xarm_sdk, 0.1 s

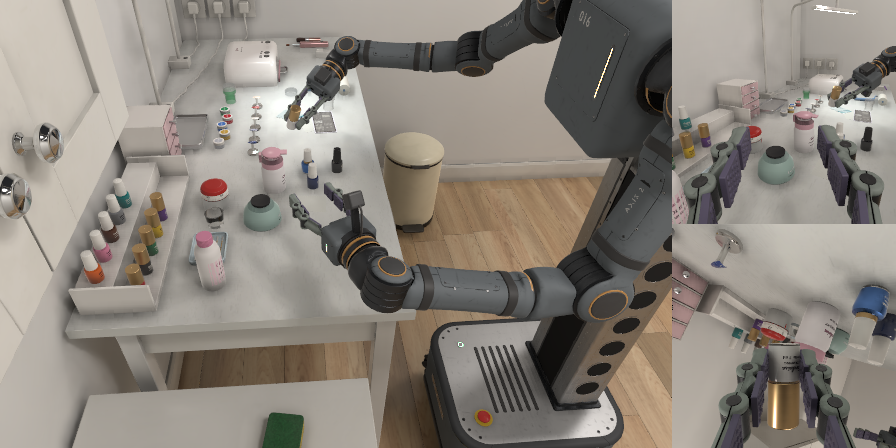R 606 -397 116, 63 61 -48, -77 53 -35, 24. L 577 53 207, 42 -91 1, -91 -42 0, 56. Camera 594 742 746, -6 -75 -66, -100 8 1
right.set_servo_cartesian([606.1, -396.8, 115.6, -144.2, 53.7, -94.1])
right.set_gripper_position(194)
left.set_servo_cartesian([576.6, 53.4, 207.2, 44.0, -89.6, 71.0])
left.set_gripper_position(451)

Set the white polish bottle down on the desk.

right.set_servo_cartesian([610.9, -408.5, 94.7, -155.1, 60.8, -112.9])
right.set_gripper_position(0)
left.set_servo_cartesian([576.6, 53.6, 207.1, 39.9, -89.5, 75.0])
